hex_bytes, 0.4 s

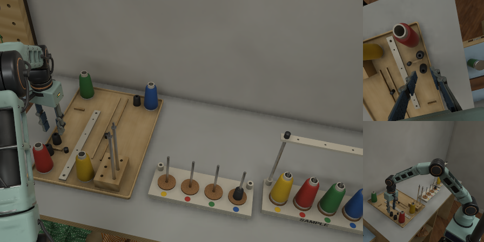R -367 944 861, 1 100 -1, -97 1 24, 43. Base. Camera 1028, 4 72 69, 100 -6 0

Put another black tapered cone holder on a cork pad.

7FE7F886A800800800B06800800800
